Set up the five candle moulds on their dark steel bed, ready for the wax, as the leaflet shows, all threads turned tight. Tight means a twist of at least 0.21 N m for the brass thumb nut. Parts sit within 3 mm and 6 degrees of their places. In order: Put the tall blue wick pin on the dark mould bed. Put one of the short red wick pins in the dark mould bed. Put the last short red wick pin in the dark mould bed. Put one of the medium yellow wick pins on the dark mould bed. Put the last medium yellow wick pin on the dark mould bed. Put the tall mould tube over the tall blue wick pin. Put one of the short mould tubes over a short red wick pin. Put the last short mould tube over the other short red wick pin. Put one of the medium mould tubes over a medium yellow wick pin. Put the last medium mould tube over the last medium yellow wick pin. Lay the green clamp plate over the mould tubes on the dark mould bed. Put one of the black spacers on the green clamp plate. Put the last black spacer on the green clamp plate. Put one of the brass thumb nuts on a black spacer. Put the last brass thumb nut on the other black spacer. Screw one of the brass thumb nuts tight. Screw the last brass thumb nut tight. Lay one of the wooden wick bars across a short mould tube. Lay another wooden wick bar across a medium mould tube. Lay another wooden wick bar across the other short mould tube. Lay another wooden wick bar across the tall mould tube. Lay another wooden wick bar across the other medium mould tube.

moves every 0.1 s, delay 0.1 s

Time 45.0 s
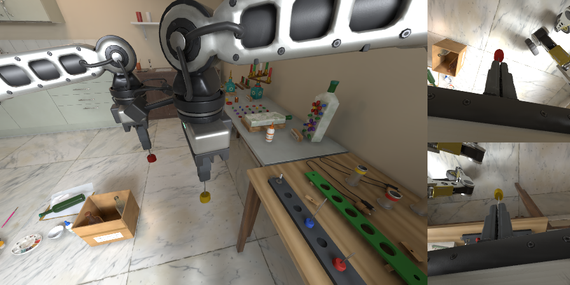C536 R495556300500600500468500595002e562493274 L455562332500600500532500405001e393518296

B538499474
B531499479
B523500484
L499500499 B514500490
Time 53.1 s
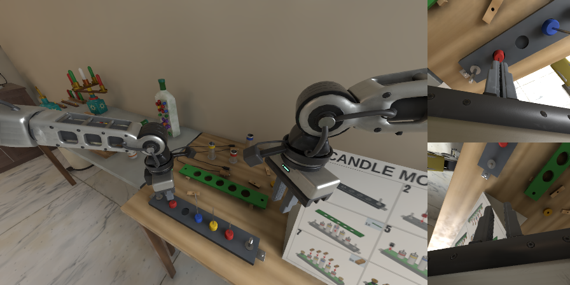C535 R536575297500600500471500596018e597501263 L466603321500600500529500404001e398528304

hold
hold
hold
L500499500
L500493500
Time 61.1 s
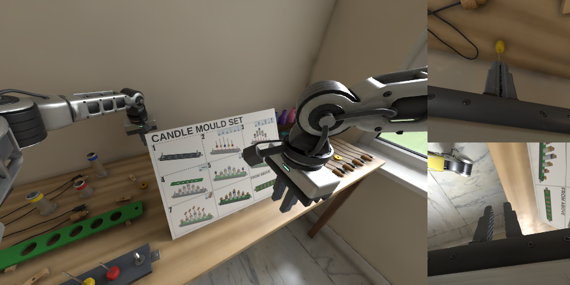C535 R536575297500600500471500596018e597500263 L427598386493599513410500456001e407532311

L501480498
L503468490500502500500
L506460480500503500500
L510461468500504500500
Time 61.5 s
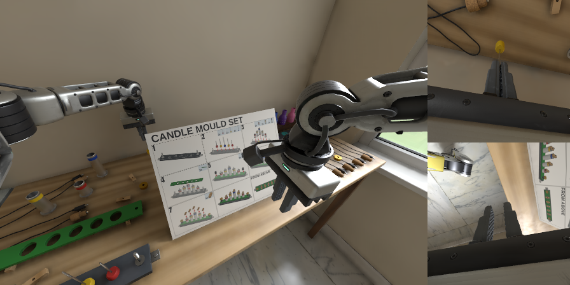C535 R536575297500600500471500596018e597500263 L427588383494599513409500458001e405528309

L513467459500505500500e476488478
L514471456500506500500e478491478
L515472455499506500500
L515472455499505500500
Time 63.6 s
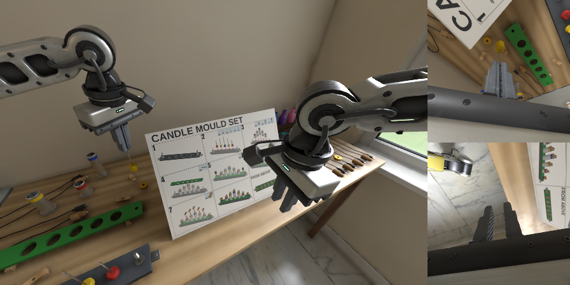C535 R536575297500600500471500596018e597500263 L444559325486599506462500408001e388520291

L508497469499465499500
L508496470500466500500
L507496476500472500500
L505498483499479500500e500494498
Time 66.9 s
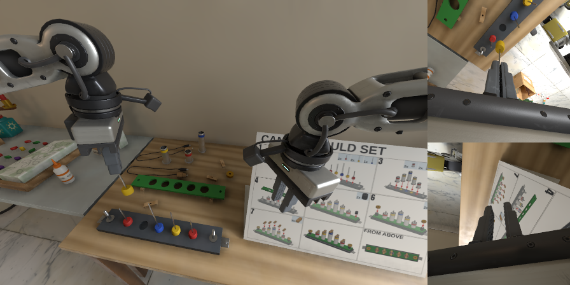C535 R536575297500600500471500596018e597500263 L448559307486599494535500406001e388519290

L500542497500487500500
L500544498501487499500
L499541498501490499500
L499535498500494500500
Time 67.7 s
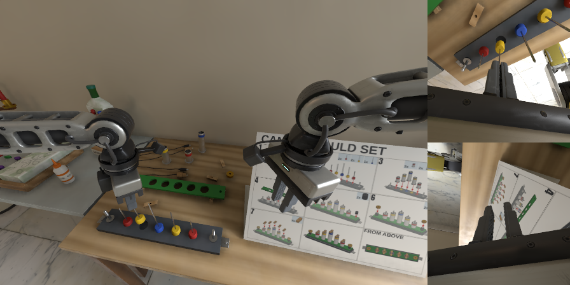C535 R536575297500600500471500596018e597500263 L448589305488599491557500418001e385529289

hold
hold
hold
L500505500
L500511499e501499501
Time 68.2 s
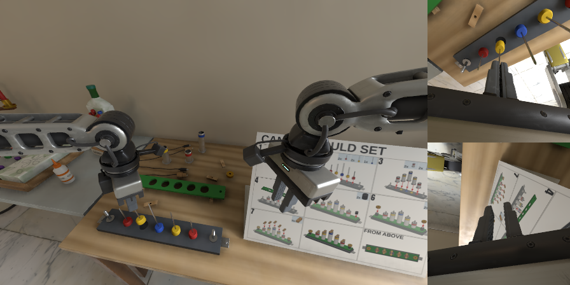C535 R536575297500600500471500596018e597501263 L448590305488599492557500418001e385529289

L500512499
L500510500
L500509500
L500507500
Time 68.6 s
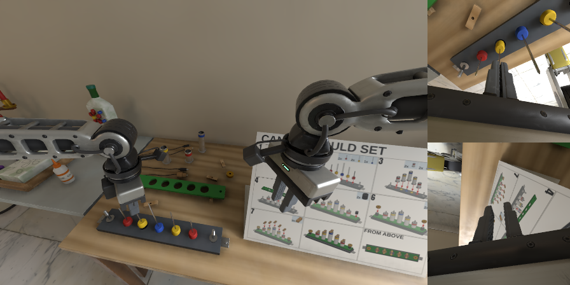C535 R536574297500600500471500596018e597500263 L448594305488599492557500418001e386529290

L500504500
hold
hold
L500501500500500500516
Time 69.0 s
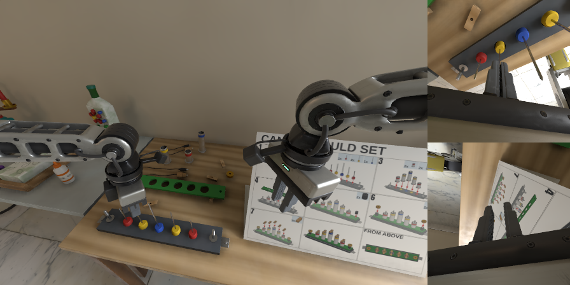C535 R536574297500600500471500596018e597500263 L448596305488599492557500418001e386529290

hold
hold
hold
L500495500
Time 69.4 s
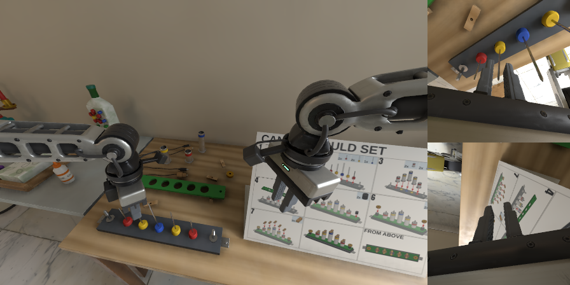C535 R536574297500600500471500596018e597500263 L448596305488599492557500418017e386529290

L500487500
L500473501
L501458503
L506456515502500498505
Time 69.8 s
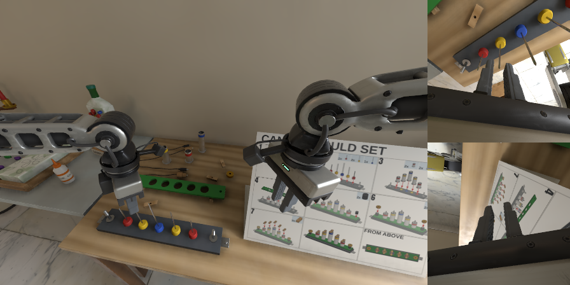C535 R536574297500600500471500596018e597500263 L448587305488599492557500418017e386528289

L514464534504500495500
L521477551505499492507e516482517
L525490560506499491500
L526498564507500491507
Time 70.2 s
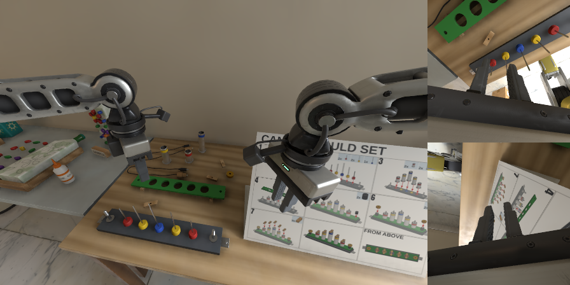C535 R536574297500600500471500596018e597501263 L455574322497600498558500418029e389522293

L527501565507500490500
L527501566508500490506
L526500566508500490500e527496522
L526500566508499490507
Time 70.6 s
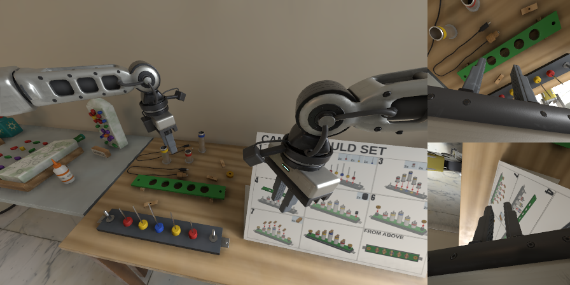C535 R536575297500600500471500596018e597500263 L467574350511599507558499418042e400520304

L526500566508499490500
L526501565508499490507
L527500565508499491500
L525505561508500491504
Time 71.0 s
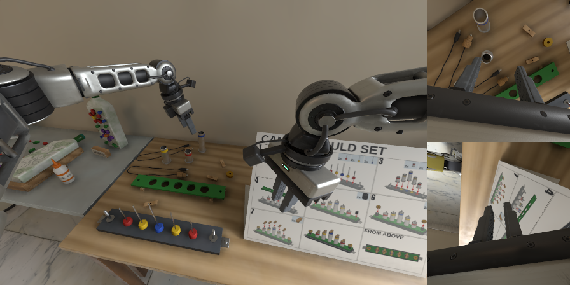C535 R536574297500600500471500596018e597500263 L477573375524596516559499419056e414521314

L521514553507500492500
L514520537505499495500
L506522517
L501517504
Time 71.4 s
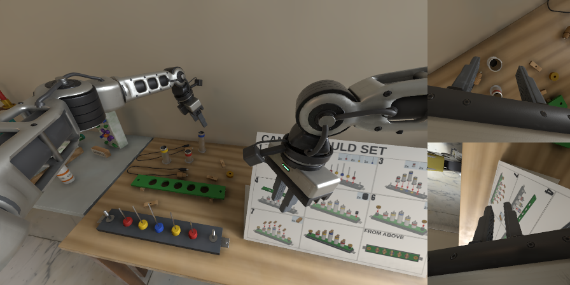C535 R536574297500600500471500596018e597500263 L487579398535590525559499419060e432527321

L499509501501500500500
hold
hold
hold
L500505500500500500494
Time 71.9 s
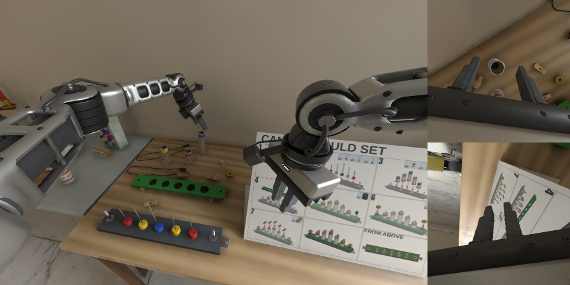C535 R536574297500600500471500596018e597500263 L487582398535590526559500419060e433530321

L500511500500500500488
L500519499
L500524499
L500523500
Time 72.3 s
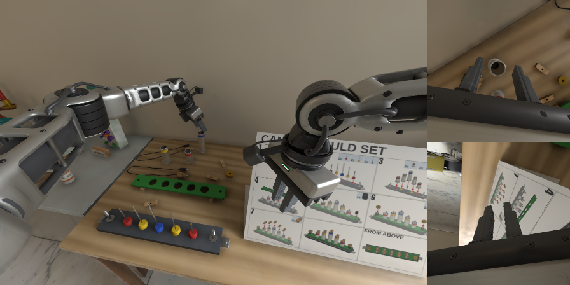C535 R536574297500600500471500596018e597500263 L487587398535590526559500419048e433532321

L500518501
L500512500
L501508500
hold
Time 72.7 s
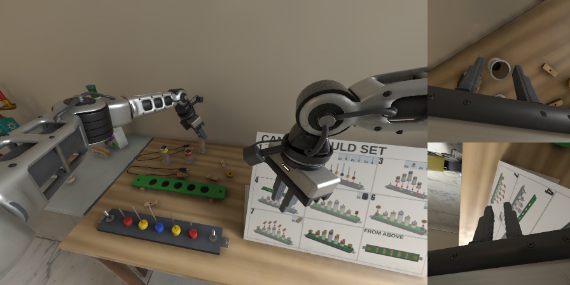C535 R536574297500600500471500596018e597500263 L487595398535590526559500419048e433536321

L500501500
L500500500500500500460
L500500499500500500460
L500500499500500500460
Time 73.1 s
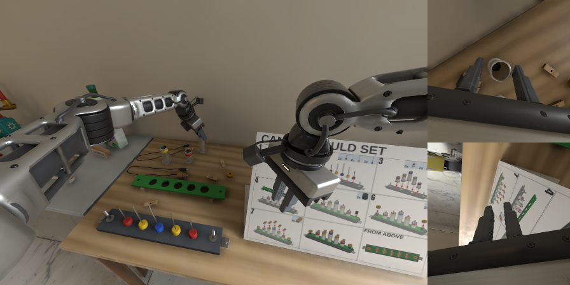C535 R536574297500600500471500596018e597500263 L487596398535590526559500419040e434537321

hold
hold
hold
L500492500
L499481499
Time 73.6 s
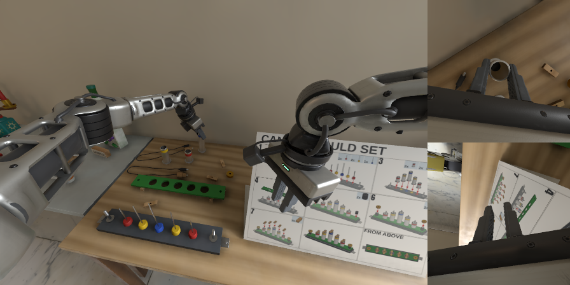C535 R536574297500600500471500596018e597500263 L487596398535590526559500419029e433537321

L499465494500502500500
L497455486500505500500e482474494
L492458469500510500500
L488467452500515500500
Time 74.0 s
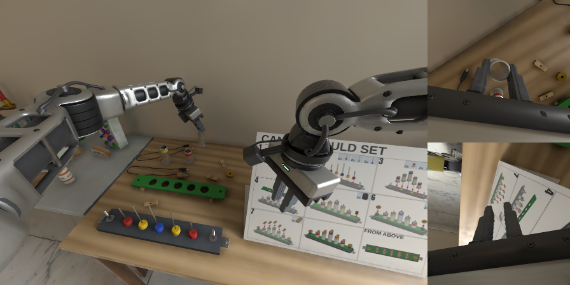C535 R536574297500600500471500596018e597500263 L487585396535590525557500418029e429529320

L485475442500519499500
L485480438499520500500
L485482437499520500500
L485481437499521500500
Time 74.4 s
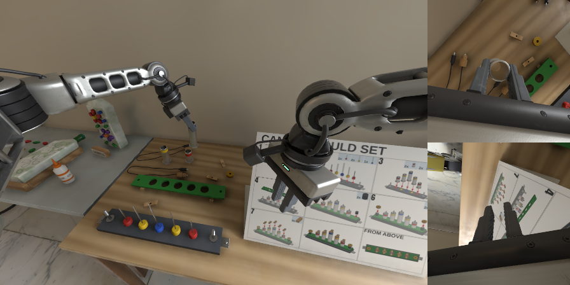C535 R536574297500600500471500596018e597501263 L480570371541590515533501406029e408524311

L484481436499521500500e468499472
L483481436499521500500e470501471
L483482436499521500500e474504472
L483482437499521500500e478504473
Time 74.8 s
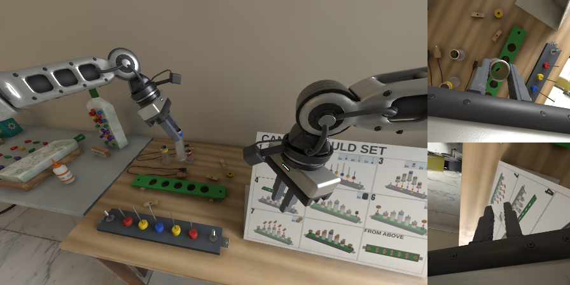C535 R536575297500600500471500596018e597501263 L473562344544590502503501400029e393524298

L484481437499521500500e481504474
L484482438500521500500
L484490442500519500500
L486499451499516501500
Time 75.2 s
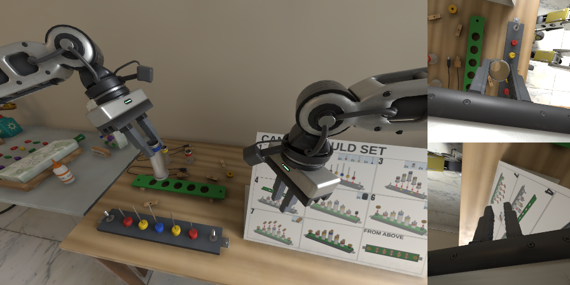C535 R536575297500600500471500596018e597501263 L465554316542590489472501404029e384527286

L492509471499510500500
L498515490499504500500
L500511499
hold
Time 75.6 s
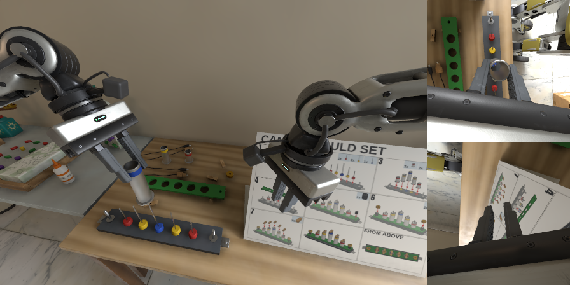C535 R536575297500600500471500596018e597501263 L461557302539590482457500410029e380531279

hold
hold
L500507501
L501516501
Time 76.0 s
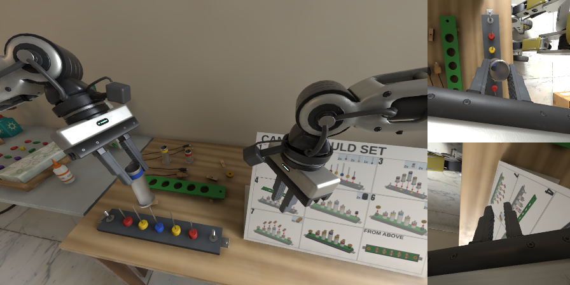C535 R536575297500600500471500596018e597501263 L461558302539590482457500410029e380531279

L501528500
L500538500
L499542500
L499540500
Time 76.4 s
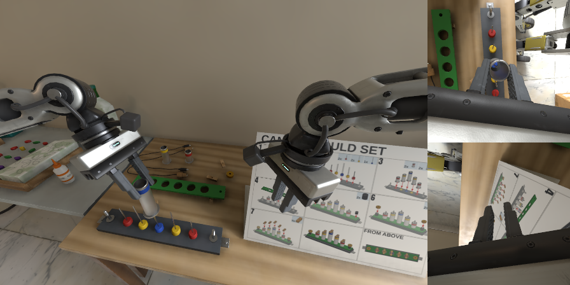C535 R536575297500600500471500596018e597501263 L462572303539590481457500410029e379533277

L500530500
L500519500
L500509500
hold
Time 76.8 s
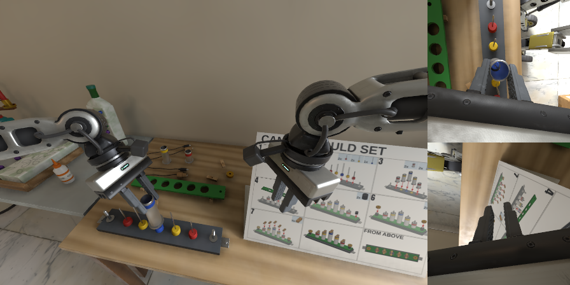C535 R536575297500600500471500596018e597500263 L461584303539590481457500410029e378534275

hold
hold
L500506500
L501512500
L501512500
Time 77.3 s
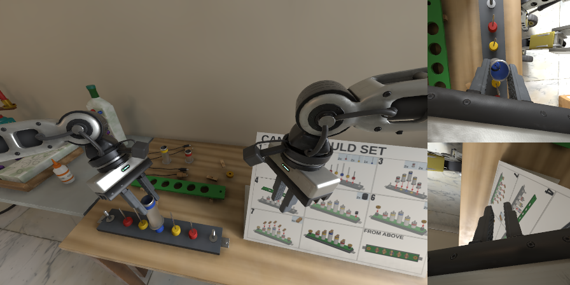C535 R536575297500600500471500596018e597501263 L461585303539590482457500410029e378535275

L500509501
L500508500
L500508500
L500508500
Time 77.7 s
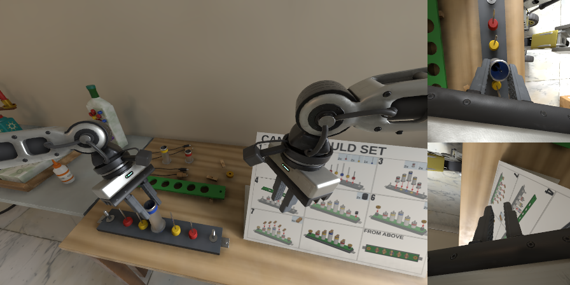C535 R536575297500600500471500596018e597501263 L462590303539590481457500410029e378535276

L500507500
hold
hold
hold
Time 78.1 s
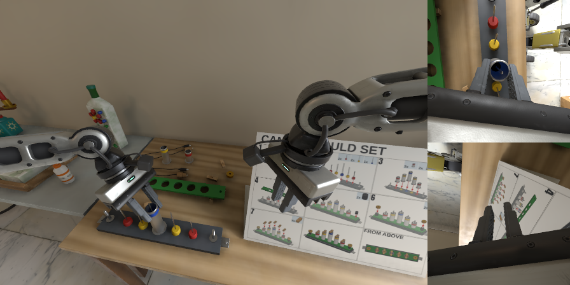C535 R536575297500600500471500596018e597501263 L462593303539590482457500410029e378535276

L499500500500500500512
hold
hold
hold
L500496500
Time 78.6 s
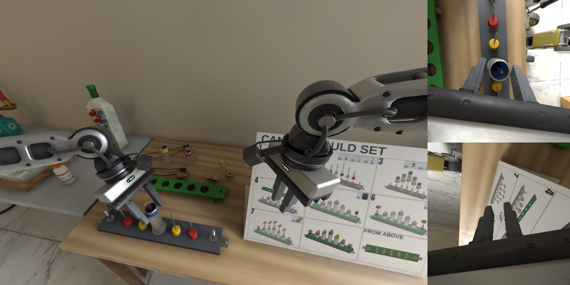C535 R536575297500600500471500596018e597501263 L462593303539590482457500410041e378535276

L500488500
L501474501
L501459501
L502461514501500502500
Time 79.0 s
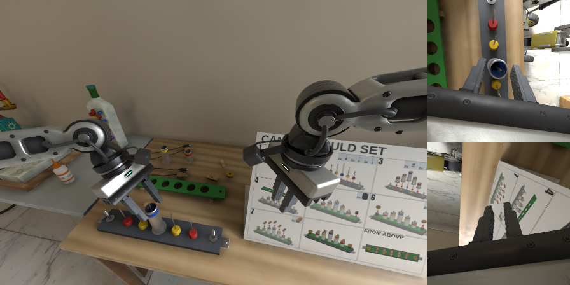C535 R536575297500600500471500596018e597501263 L462587303539590482457500410041e378535276

L505477537502500506500e516488533
L508492556503499509503e525482545
L509503564504499510500
L508507565505499510500
